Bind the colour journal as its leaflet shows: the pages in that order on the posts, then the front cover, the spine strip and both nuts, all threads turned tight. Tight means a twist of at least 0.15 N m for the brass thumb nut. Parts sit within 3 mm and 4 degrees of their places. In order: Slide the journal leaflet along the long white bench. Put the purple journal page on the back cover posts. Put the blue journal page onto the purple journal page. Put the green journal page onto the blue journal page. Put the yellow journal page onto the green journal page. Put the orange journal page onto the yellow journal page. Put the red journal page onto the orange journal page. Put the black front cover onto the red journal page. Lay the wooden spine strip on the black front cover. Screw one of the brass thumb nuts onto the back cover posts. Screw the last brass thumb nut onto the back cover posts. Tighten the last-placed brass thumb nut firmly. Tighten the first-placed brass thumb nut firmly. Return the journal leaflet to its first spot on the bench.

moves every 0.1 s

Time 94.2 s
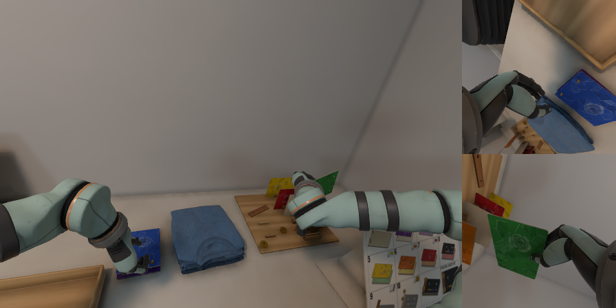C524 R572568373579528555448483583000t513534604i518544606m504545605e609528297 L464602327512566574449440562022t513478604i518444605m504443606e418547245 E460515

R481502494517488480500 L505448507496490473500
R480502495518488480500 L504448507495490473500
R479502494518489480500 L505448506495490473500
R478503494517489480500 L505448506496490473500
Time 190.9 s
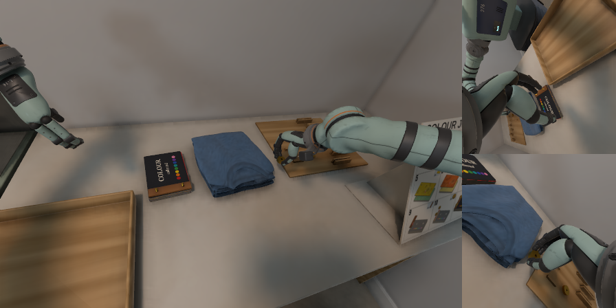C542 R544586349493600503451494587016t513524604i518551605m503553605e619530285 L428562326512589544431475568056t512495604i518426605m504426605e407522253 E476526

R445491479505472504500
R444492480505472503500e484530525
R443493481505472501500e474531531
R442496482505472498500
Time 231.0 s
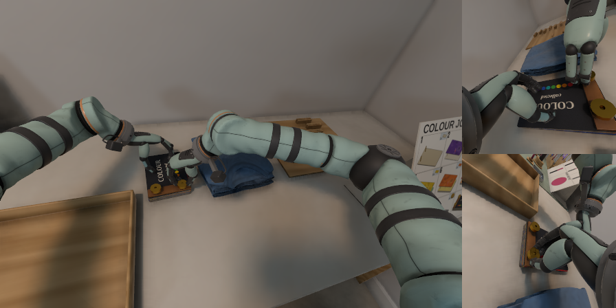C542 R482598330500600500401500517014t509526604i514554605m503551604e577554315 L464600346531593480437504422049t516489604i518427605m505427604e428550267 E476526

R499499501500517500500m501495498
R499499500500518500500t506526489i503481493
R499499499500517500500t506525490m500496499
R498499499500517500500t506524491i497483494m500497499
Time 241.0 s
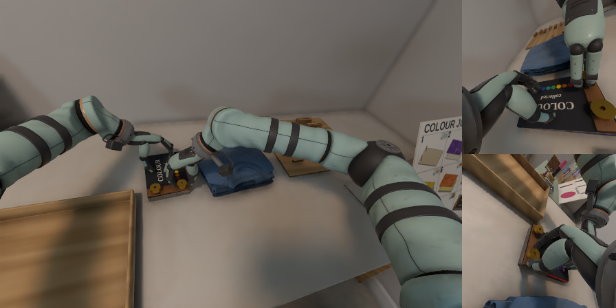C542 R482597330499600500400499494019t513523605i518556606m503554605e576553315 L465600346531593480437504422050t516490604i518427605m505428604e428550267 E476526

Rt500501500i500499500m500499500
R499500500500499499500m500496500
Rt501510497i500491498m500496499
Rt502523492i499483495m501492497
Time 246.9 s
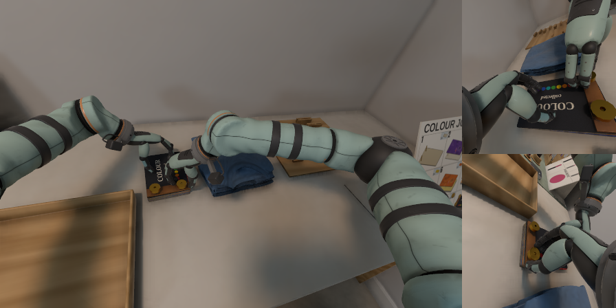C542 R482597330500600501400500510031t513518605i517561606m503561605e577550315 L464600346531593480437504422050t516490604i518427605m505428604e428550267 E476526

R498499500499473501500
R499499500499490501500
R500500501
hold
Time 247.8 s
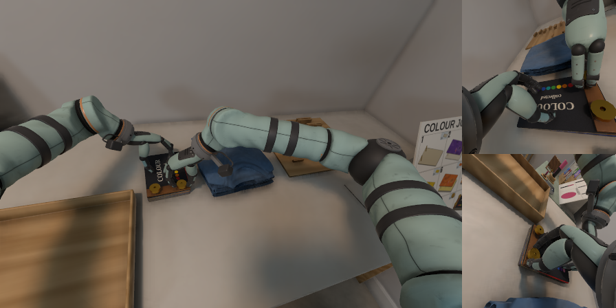C542 R482597330499600500400499493021t513522605i518556606m503556605e576552315 L464600346531593480437504422050t516490604i518427605m505428604e428550267 E476526

Rt500502499i500498499m500500499
Rt501514496i500491497m500497498
Rt502526491i499483494m501494497
R500500501t502521493i499486496
Rt502521492i499486495
R499499501t502523491i500484494m500493497
Rt502526489i499481493m500492497
R499499501500501499500t502529487i499480492m500491496
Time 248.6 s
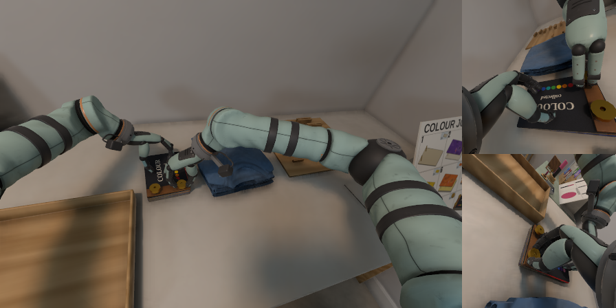C542 R482597330499600500400499493016t514525604i518554605m503553604e576552315 L464600346531593480437504422050t516490604i518427605m505428604e428550267 E476526

R499499501500504499500t503530486i499479491m500490496
R499499501500507500500
R499499501500509501500
R498499501500509500500i492483492
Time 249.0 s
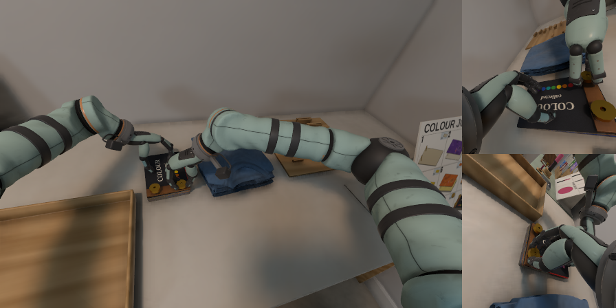C542 R482597330500600500400500501013t514526604i526550604m503552604e577551315 L464600346531593480437504422050t516490604i518427605m505428604e428550267 E476526

R498499500500509500500
R498499500500509500500
R499499502500509500500t505528488i498482493m502493497
R499499503500510500500 L501514497
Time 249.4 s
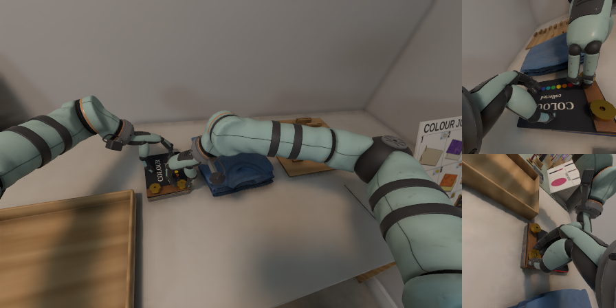C542 R482597329499600500401499516015t510525604i517553605m502552604e577550315 L464600346531593480437504422050t516490604i518427605m505428604e428550267 E476526

R499499503500510500500
R499499502500510500500t507527488i498483493
R499499502500510500500t508526489m500493497
R499499502500509500500i497485494
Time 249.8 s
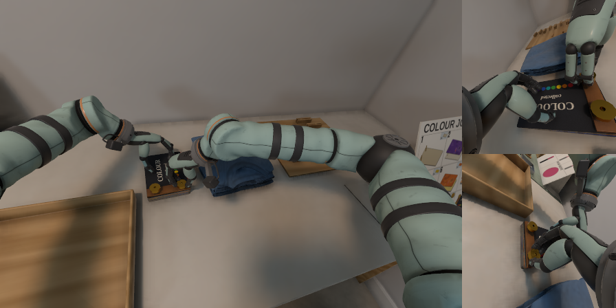C542 R482597329499600500405499530015t510525604i521552605m504553604e577549315 L464600346531593480437504422050t516490604i518427605m505428604e428550267 E476526

hold
R499499503500502499500t509525490
hold
Rt510525490
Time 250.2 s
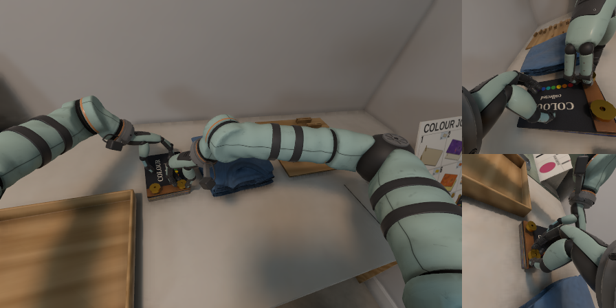C542 R482597329500600500406500534015t510525604i520552605m503553604e577548316 L464600346531593480437504422050t516490604i518427605m505428604e428550267 E476526

R499500501500500500500
hold
hold
Rt510525490
R499500501500500500500
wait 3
Ri497485494
Rt504512497i498493498m501496499
R499500501t499500500i501500500m500500501
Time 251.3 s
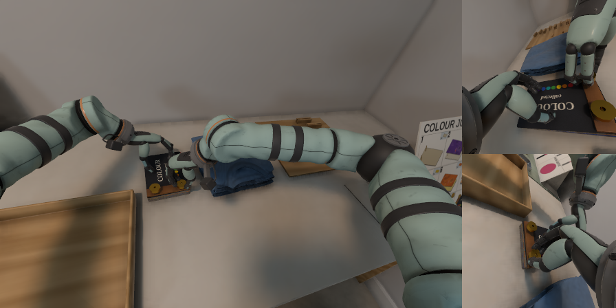C542 R482597329499600500406499533015t513525604i520552605m503553605e577549315 L464600346531593480437504422050t516490604i518427605m505428604e428550267 E476526

Rt500499500i500501500m500501500
Rt500499500i500502500m500502500
Rt501499500i500502500m500502500
Rt501498500i500503500m500504500
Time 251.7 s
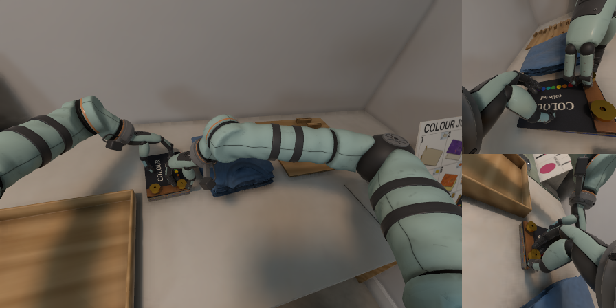C542 R482597329499600500406499533021t512522605i520555605m503555605e577549315 L465600346531593480437504422050t516490604i518427605m505428604e428550267 E476526

Rt501494500i499507500m500506500
Ri498507500m500504500
Rt501497500i498504500m501503500
hold
Rt500501500
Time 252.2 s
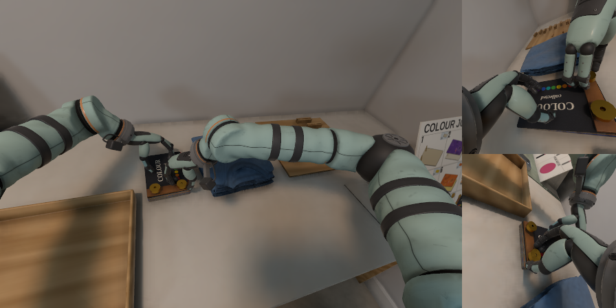C542 R482597329499600500406499533031t513517605i518561605m503561605e577549315 L465600346531593480437504422050t516490604i518427605m505428604e428550267 E476526

hold
hold
R500499502500494500500t500502500i499498500m500498500
R500497503500487499500t500507499i499497500
R499492502500490500500t500502500i500499500
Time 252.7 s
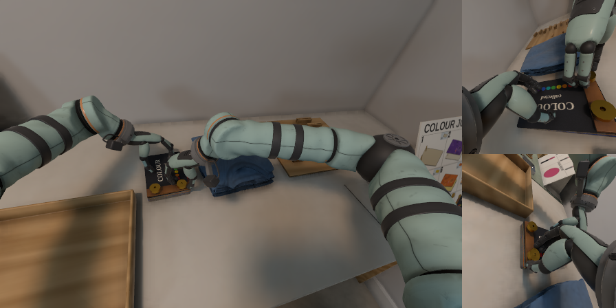C542 R482597329500600500404500527029t513518605i518560605m504560605e577548315 L465600346531593480437504422050t516490604i518427605m505428604e428550267 E476526

R496487498500495500500t500507498i500496499m500498499
R484488487500491500500t500498500i500500501m500499500
R470494476500484500500i500500501
R466500473500482500500
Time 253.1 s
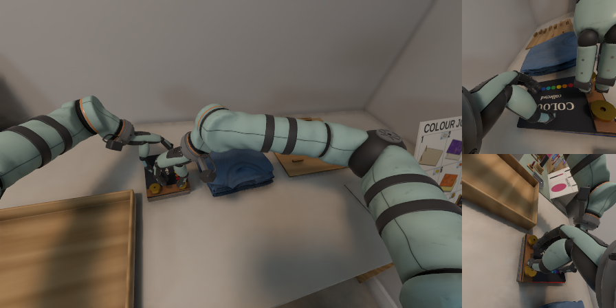C542 R477593326500600501401500512023t513523604i518558605m504558605e571548317 L464600346531593480437504422050t516490604i518427605m505428604e428550267 E476526

R469505475499484500500
R481510485499491500500i500500499
R494513497500497500500
R505509510
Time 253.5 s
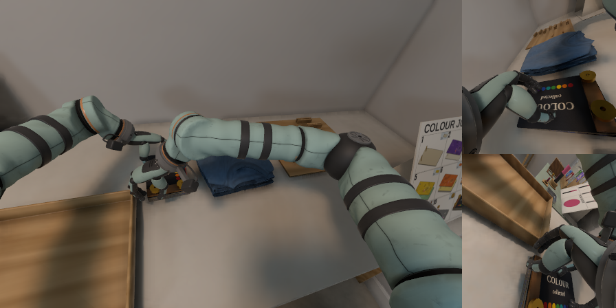C542 R467596317500600500400500493025t513520604i518558605m504558605e563552317 L465600346531593480437504422050t516490604i518427605m505428604e428550267 E476526

R509503521
R503500529
R497500533
R491501523
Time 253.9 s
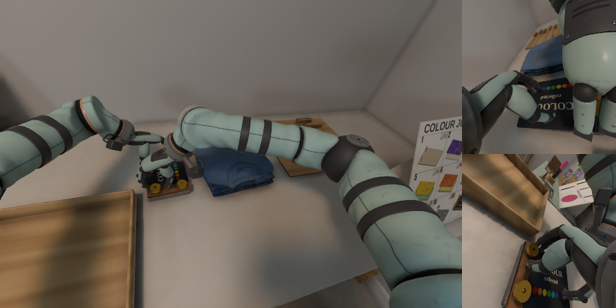C542 R468597328500600500400500493027t513520604i518560605m504559605e562553317 L465600346531593480437504422050t516490604i518427605m505428604e428550267 E476526

R487500505
R490499485
R495499472
R503500471
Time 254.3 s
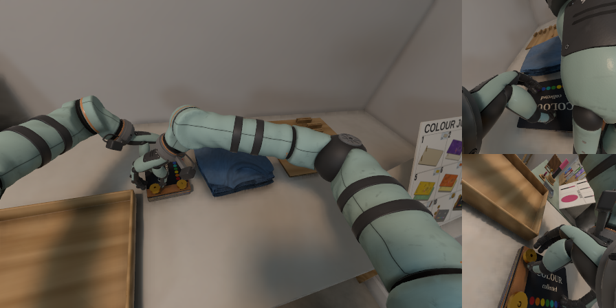C542 R465597324500600501400500494030t508515604i518559605m504558605e560553317 L465600346531593480437504422050t516491604i518427605m505429603e428550267 E476526

R509500476t505505500
R511500496t503505500
R510500516t501502500
R504500529
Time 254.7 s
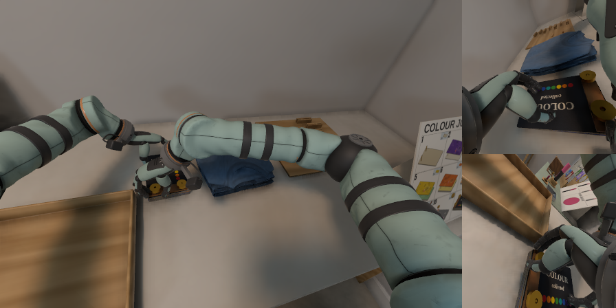C542 R469597321500600500400500493027t513520604i518559605m504561606e564552317 L465600346531593480437504422050t516490604i518427605m505428604e428550267 E476526

R497501533
R491501523
R487500506
R490500485
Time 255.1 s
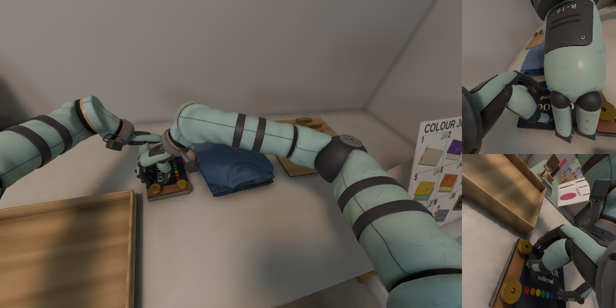C542 R466597330500600500400500493026t513520604i518559605m504558605e559553317 L465600346531593480437504422050t516490604i518427605m505428603e428550267 E476526

R495500471e501495501
R503499471
R509499477
R511500496t503505500
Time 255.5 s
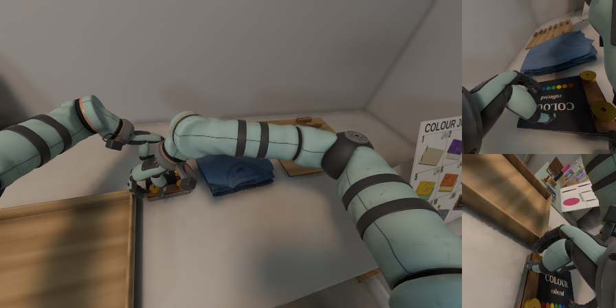C542 R467597318500600501400500494027t512519604i518559605m504558605e563551317 L465599346531593480437504422050t516491604i518427605m505429603e428549267 E476526

R510500516t501502500
R504500529
R497501533
R491501523t500499500
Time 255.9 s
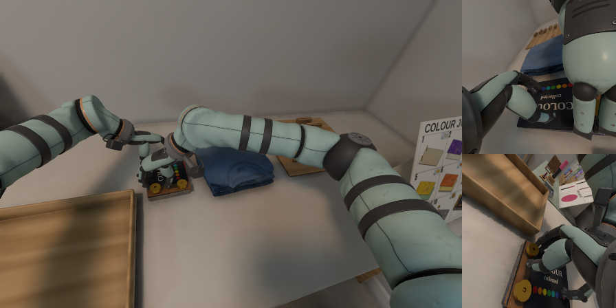C542 R468597328500600500400500493026t513521604i518560605m504559605e563552317 L465599346531593480437504422050t516490604i518427605m505428604e428549267 E476526

R487500506
R489499485
R495500472
R504500471
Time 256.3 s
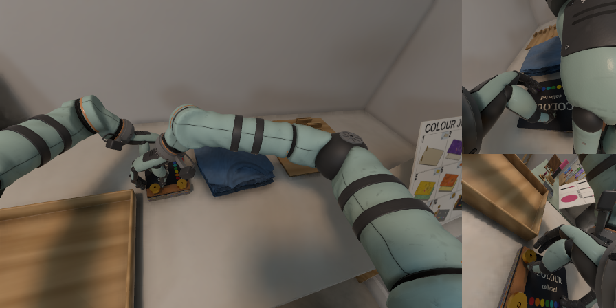C542 R465597324500600501400500494031t508515605i518559605m504558605e560552317 L465599346531593480437504422050t516491604i518427605m505429603e428549267 E476526

R509500476t506505500
R511500496t503505500
R510500516t501502500
R504500529
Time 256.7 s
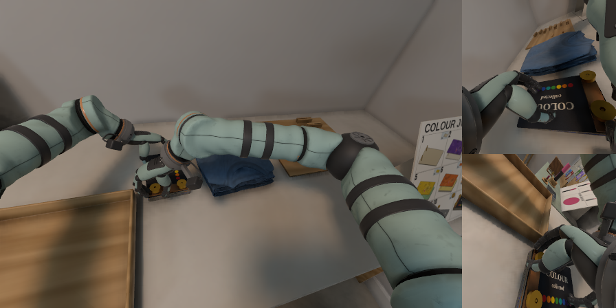C542 R469597321500600500400500494027t513520605i518559605m504561606e564551317 L465599346531593480437504422050t516490604i518427605m505428604e428549267 E476526

R497501533
R491501523
R487500506
R489499485
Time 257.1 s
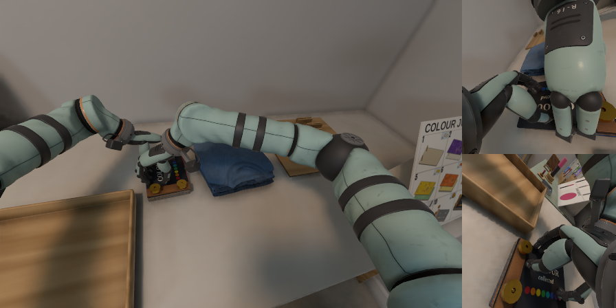C542 R465597329500600500400500493026t513520605i518559605m504558605e559552317 L465599346531593480437504422050t516491604i518427605m505429603e428549267 E476526

R494500473
R498500480
hold
R498500498t506508499
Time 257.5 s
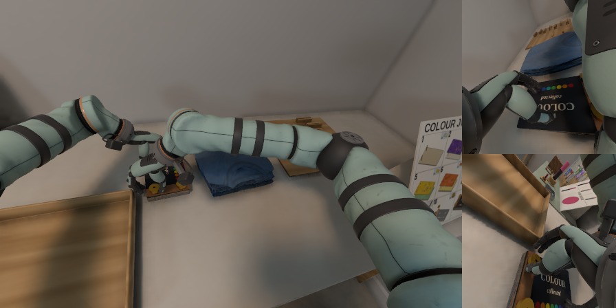C542 R464597322500600501400500494032t510514605i518559605m504558605e560552317 L465599346531593480437504422050t516491604i518427605m505429603e428549267 E476526

Rt504509499
Rt504510498
Rt502511498
Rt501511498
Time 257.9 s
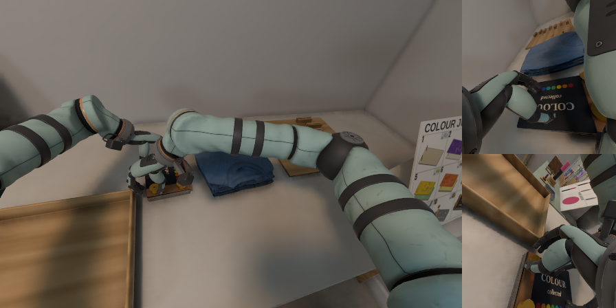C542 R464597321500600500400500494029t515517605i518559605m504558605e560552317 L465599346531593480437504422050t516491604i518427605m505429603e428549267 E476526

Rt499510498
Rt498510498
R499500500
R504499492t497510499
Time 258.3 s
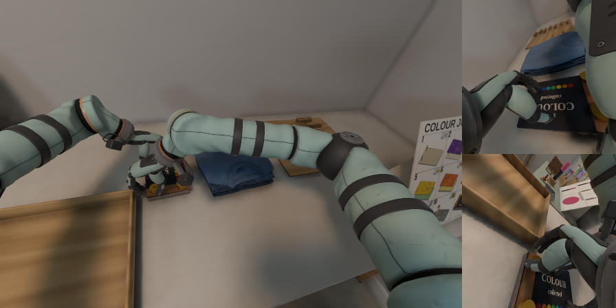C542 R464597321500600500400500494026t516519604i518559605m504558605e560552317 L465599346531593480437504422050t516491604i518427605m505429603e428549267 E476526

R509499486t496509499
R512500498t498502500
R511500516t499495501
R503501529t500493501
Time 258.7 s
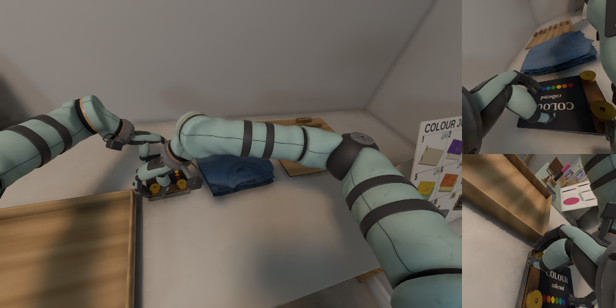C542 R469597321500600500400500493021t512526604i518559605m504560606e564551317 L465599346531593480437504422050t516490604i518427605m505428604e428549267 E476526

R496501534
R491501523
R488500506e486498501
R489499485
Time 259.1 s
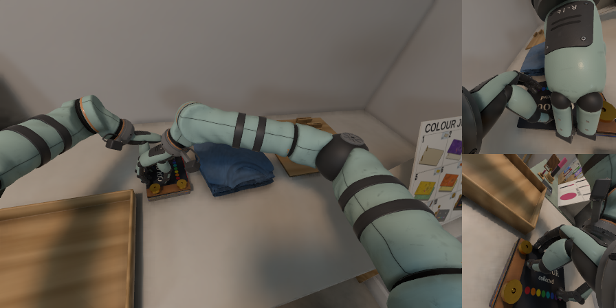C542 R465597329500600500400500493025t512521604i518559605m504558605e559552317 L465599346531593480437504422050t516491604i518427605m505429603e428549267 E476526

R495499471
R504500470
R509500476t507505500
R511500496
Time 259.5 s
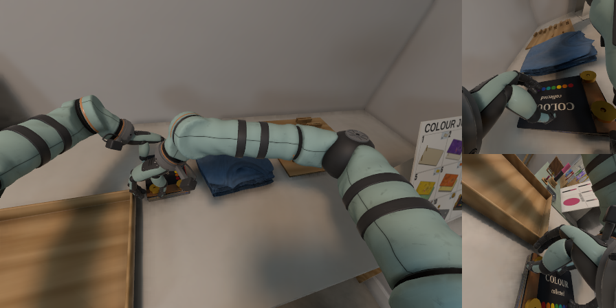C542 R467597318500600501400500494027t512519604i518559605m504558605e562550317 L465599346531593480437504422050t516491604i518427605m505429603e428549267 E476526

R510500516t501501500
R503500529
R497501534
R491501523
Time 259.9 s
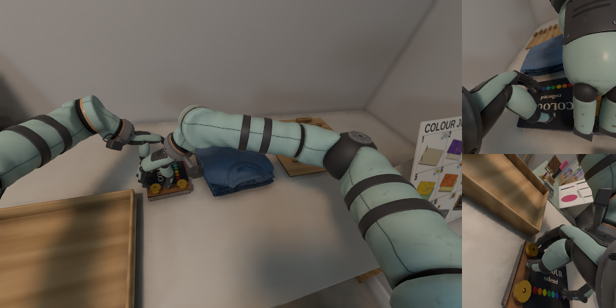C542 R468597326500600500400500493028t513520604i518561605m504560605e563551318 L465599346531593480437504422050t516490604i518427605m505428604e428549267 E476526

R487500506
R490499486
R495500472
R503500470
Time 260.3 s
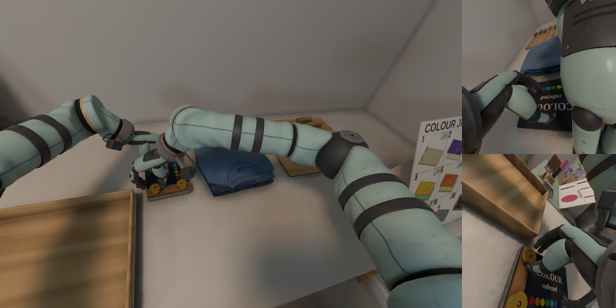C542 R465597324500600501400500494030t508515605i518559605m504558605e560551317 L465599346531593480437504422050t516491604i518427605m505429603e428549267 E476526

R509499476t506505500
R511500496t504505500
R510501516t501502500
R504500529
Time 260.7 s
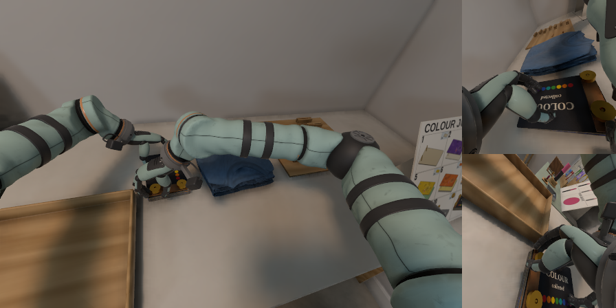C542 R469597321500600500400500494027t513520605i518559605m504561606e564551317 L465599346531593480437504422050t516490604i518427605m505428604e428549267 E476526

R497500533
R491500523
R487500506
R489500485
